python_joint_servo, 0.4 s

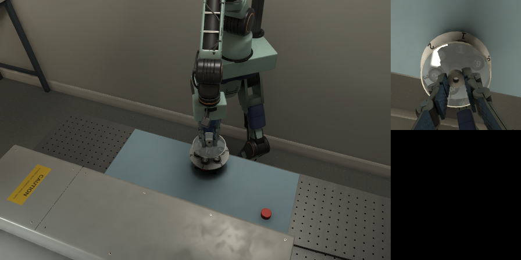R joints 45 28 17 102 -10 51 -13, 448 -254 125, 0 0 -100, -18 -98 0, 24. Torso joints 383. Camera 1124 -484 941, -66 18 -73, 29 96 -2
arm.servo_j([0.783, 0.495, 0.300, 1.775, -0.175, 0.898, -0.225])
arm.gripper.move(0.024)
torso.move(0.383)

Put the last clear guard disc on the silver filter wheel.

arm.servo_j([0.808, 0.530, 0.336, 1.788, -0.217, 0.862, -0.401])
arm.gripper.move(0.014)
